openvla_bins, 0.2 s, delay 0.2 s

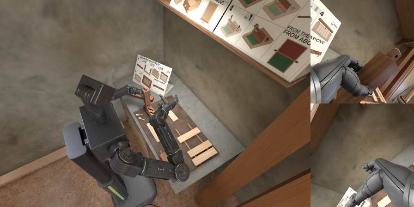R 80 -47 1016, -15 -72 67, 97 3 24, 81, tips 13 -10 103, 18 89 104, 3 90 105, -11 90 102, -24 88 86. L -73 -67 1426, 52 64 -56, -85 45 -27, 40, tips 12 -7 105, 17 -60 105, 3 -60 105, -11 -60 102, -23 -60 91. Base. Camera 1278, -5 -62 -78

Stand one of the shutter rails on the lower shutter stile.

128 128 128 128 128 128 255 128 128 128 128 128 128 128 128 128 128 128 128 128 128 128 129 132 132 128 128 128 78 128 128 128 128 128 128 128 128 128 128 128 128 128 128 128 128 128 128
